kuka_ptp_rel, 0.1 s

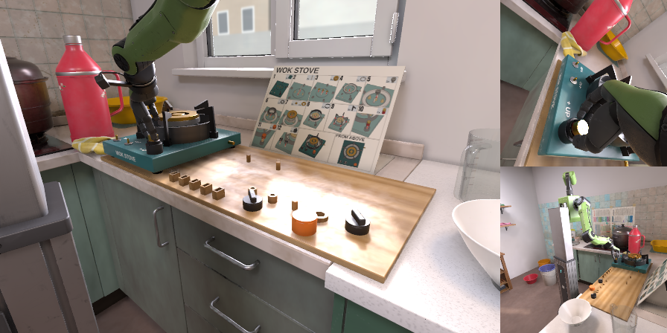R joints -32 32 108 -45 28, 300 -358 912, -5 -20 -98, 99 -13 -3, 27, tips 14 23 124, 24 65 125, 6 66 125, -10 43 56. Torso joints 931. Base. Camera -459 -130 1097, 76 -55 -35, -59 -81 -2

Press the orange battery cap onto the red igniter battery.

PTP_REL {A1 -0.43, A2 0.70, A3 1.08, A4 -0.83, A5 0.94}
GRIP(33.6)
SET_index({index_x 0.1, index_y 1.6, index_z 0.0})
SET_middle({middle_x 0.0, middle_y 1.5, middle_z 0.0})
SET_ring({ring_x 0.0, ring_y -0.8, ring_z 1.9})
